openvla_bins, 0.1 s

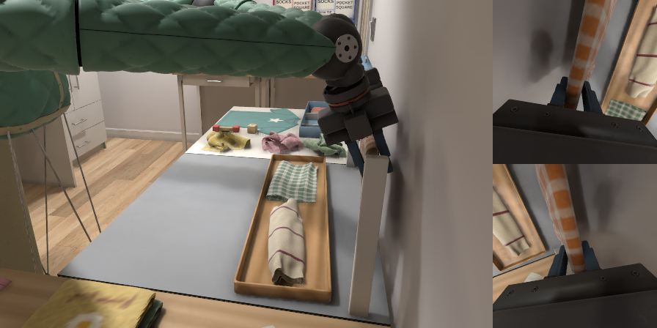R 213 6 650, 43 83 35, 88 -31 -35, 28. L 257 -68 832, 38 91 16, -89 31 34, 28. Base. Camera 494, -1 -93 -38

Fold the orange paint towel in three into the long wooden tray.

128 128 128 128 128 128 52 128 128 128 128 128 128 51 128 128 128
